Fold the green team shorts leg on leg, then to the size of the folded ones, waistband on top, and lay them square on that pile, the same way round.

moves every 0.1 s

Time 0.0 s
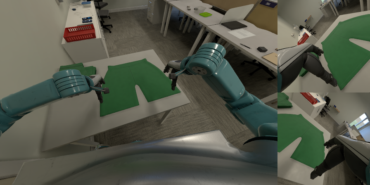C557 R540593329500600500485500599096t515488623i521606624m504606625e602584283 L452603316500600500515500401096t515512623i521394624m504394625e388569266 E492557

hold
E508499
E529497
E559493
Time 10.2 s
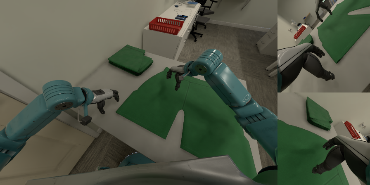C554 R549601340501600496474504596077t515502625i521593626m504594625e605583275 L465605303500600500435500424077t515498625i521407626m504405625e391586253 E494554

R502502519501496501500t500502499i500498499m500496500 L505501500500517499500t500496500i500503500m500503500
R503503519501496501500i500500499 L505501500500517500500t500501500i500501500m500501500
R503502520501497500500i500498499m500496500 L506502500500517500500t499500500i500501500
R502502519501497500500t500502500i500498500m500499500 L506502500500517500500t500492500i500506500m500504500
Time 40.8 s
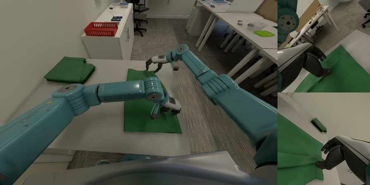C554 R523613379472595511408470526041t515519624i521575626m504575626e575571302 L538617299500600500400500493041t515481624i521425626m504425626e443571291 E494554

R496501492499491492500 L493501512500498500500
R496501491498491492500 L493501512500498500500
R496502491498490493500 L494502512500498500500
R496503491499490493500 L494502512500498500500
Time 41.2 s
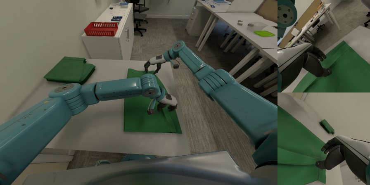C554 R521614375481598506403481513041t515519624i521575626m504575626e571567304 L536617304500600500401500490041t515481624i521425626m504425626e441570291 E494554

R495504490499490493500 L494502512500498500500
R495504490499490493500 L494502512500498500500
R494505489498490492500 L495503511500498500500
R495507489498491492500 L495503510500498500500
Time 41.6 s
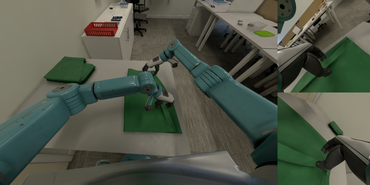C554 R520616370492600502400492498041t515519624i521575626m504575626e567564306 L533618309500600500401500487041t515481624i521425626m504425626e439571291 E494554

R495507490499492494500 L495503510500498500500
R495507491499493495500 L496503509500498500500
R496505492499494496500 L498503506
R497503495499496497500 L498502504500499500500
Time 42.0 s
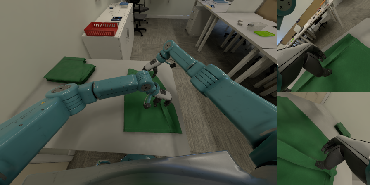C554 R518619367499600500401499489041t515519624i521575626m504575626e563564306 L532619312500600500401500485041t515481624i521425626m504425626e439571291 E494554

R499502497500498498500
hold
hold
hold
R500501500 L500501500
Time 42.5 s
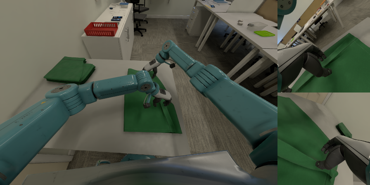C554 R518619366500600500401500488041t515519624i521575626m504575626e563564306 L531619313500600500401500484041t515481624i521425626m504425626e438571291 E494554

R500502500 L500503500
R501504500500499500500 L500504500
R502505500500498500500 L500505500
R502505500 L500506500
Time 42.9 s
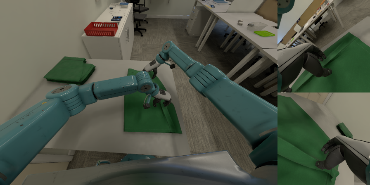C554 R519620366500600500401500486041t515519624i521575626m504575626e562564306 L531621313500600500401500484041t515481624i521425626m504425626e438572291 E494554

R501505500500498500500 L499507500
R502506499 L499508500
R502506499500498500500 L499508500
R503506500 L500507500
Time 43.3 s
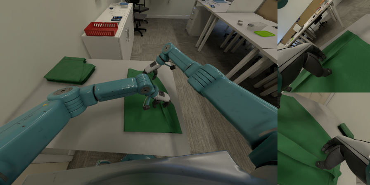C554 R519623366500600500401500484041t515519624i521575626m504575626e560563306 L531624313500600500401500484041t515481624i521425626m504425626e438573290 E494554

R501505500500499500500 L500505500
R501504500500499500500 L500504500
L500503500
R501501500
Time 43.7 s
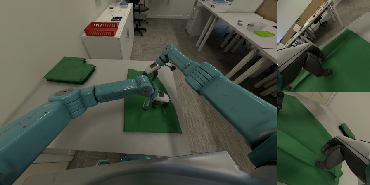C554 R520624366500600500402500483041t515519624i521575626m504575626e558562307 L531626313500600500401500484041t515481624i521425626m504425626e439574290 E494554

R500501500
hold
hold
hold
R501500500t500501500i500498500m500499500 Lt500498500i500502500m500501500
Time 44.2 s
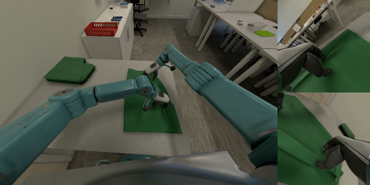C554 R520625366500600500402500483041t515519624i521575626m504575626e557562307 L531626313500600500401500484041t515481624i521425626m504425626e439574289 E494554

R502500500t500507499i500495499m500497499 L501500500t501491499i500506499m500504499
R503500500t500502500i500497500m500497500 L502500500t500496500i500505500m500505500
Rt500504500i500495500m500495500 L503500500t501490498i500507499m500504499
R502500501t500501500i500499500m500499500 L503500501t500500501i500501500m500501500
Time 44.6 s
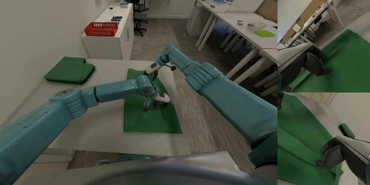C554 R521625366500600500402500483034t515522624i521571625m504571625e558562307 L532626313500600500401500484030t515475624i521431625m504429625e439574290 E494554

R502500501t501512498i500493499m500496499 L502500501t500498500i500504500m500505500
R502500501t500501500i500498500m500497500 L502500501t500497500i500503500m500502500
R503500500t499503500i500496500m500495500 L502500500t501484495i500511497m500506498
R502500500t499501501i500497500m500496500 L502500500t500497500i500503500m500503500
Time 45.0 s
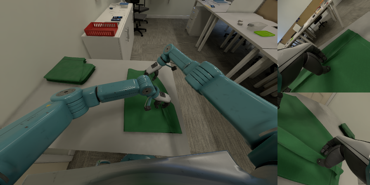C554 R522625366500600500402500483025t516527624i521566625m504567625e558562307 L533626313500600500401500484019t516468623i521436624m504433624e440574290 E494554

R503500501i500496500m500495500 L502500500t500498500i500501500m500501500
R502500501t500503500i500496500m500496500 L502500500t501490497i500507498m500504499
R502500500t500504500i500496500m500495500 L502500500t499501501i500501501m500503501
R502500500t500504500i500496500 L503500500t499502502i500500501m500503501
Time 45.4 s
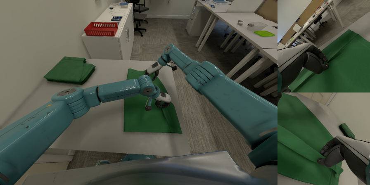C554 R523625366500600500402500483016t515531624i521561625m504561625e558561307 L534626313500600500401500484006t516461622i521442623m504438624e441574290 E494554

R503500501t500504500i500496500m500495500 L503500501t499504503i500499502m500503501
R502499501t500504500i500497500 L502500501t500499501i500503500m500505500
R502500500t500504500i500496500m500495500 L502500501t500496500i500504500m500505500
R502500500t500504500i500496500m500495500 L502500500t500495500i500505500m500505500
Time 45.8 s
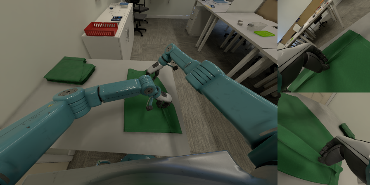C554 R524625367500600500402500483006t515535624i521557625m504557625e558561307 L535626313500600500401500484007t515464624i521442625m504442625e443574290 E494554

R503500500t500504500i500495500m500495500 L502500500t500496500i500504500m500505500
Rt500504500i500495500m500495500 Lt500496500i500505500m500505500
Rt500505500i500495500m500494500 Lt500495500i500505500m500505500
R500501500t500506500i500494499m500494499 Lt500495500i500505500m500505500
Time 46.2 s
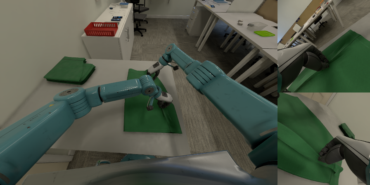C554 R524625367500600500402500483000t515537625i521553626m504552626e558561307 L535626313500600500401500484000t515460625i521446626m504448625e443574290 E494554

Rt500507499i500493498 Lt500493500i500507499m500505500
Rt502520493i499486495m501492496 Lt500493499m500503499
Rt504535483i497477489m501487492 Lt502479492i498515494m501507496
Rt506545474i495470484m502483490 Lt504462482i496526487m501514492
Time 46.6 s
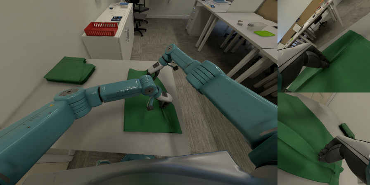C554 R524625367500600500402500483000t516537626i522551626m506551627e558561307 L535626313500600500401500484000t515460626i522448626m504450626e443574290 E494554

Ri495471484 Lt506454475i495531483m502517491
Lt506455475
hold
Rt506545475m502482490 Lm502515491
